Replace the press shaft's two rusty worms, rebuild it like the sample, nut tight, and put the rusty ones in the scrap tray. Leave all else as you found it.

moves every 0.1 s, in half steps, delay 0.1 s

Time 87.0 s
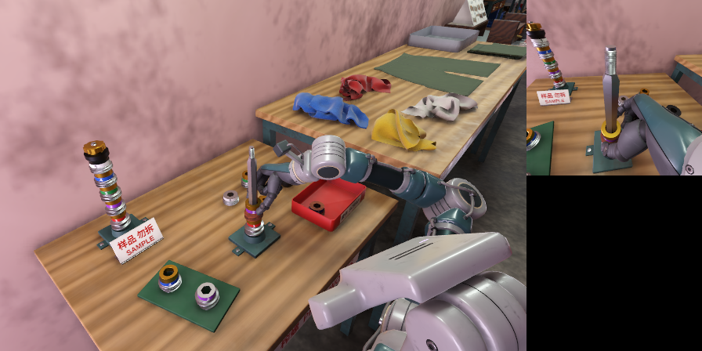C534 R492619401448582476459500591030t515515624i515577625m507544574r490540566l479539560e605614390

Ri500495500
Rt500504500i500495500
Rt500504500i499500500
Rt500504500
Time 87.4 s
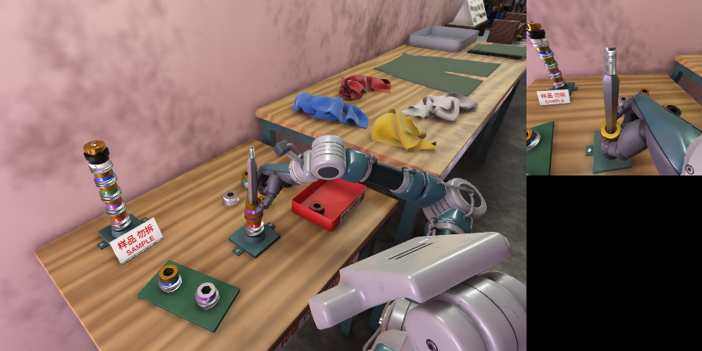C534 R492619401448582476459500591024t515519625i515573626m507544574r490540566l479539560e605614390

Rt500505500i500501500
Rt500503499i501495499
Rt501510498i502487498m500500498r500500498l500500498
Rt501516496i502480495m500500497r500500497
Rt501519495i502479495m500500497l501500497
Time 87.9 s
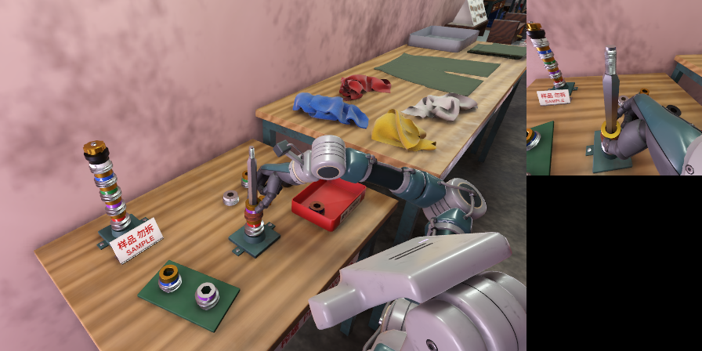C534 R492619401448582476459500591020t515522624i515572625m507544573r490540565l479539559e605614390

R501482497t501520495m500500497r500500497l501501497
R501454497m500500497r500500497
R501424497m500500497r500500497l500500498e487460500
R501404497m500500497r500500497l500500498
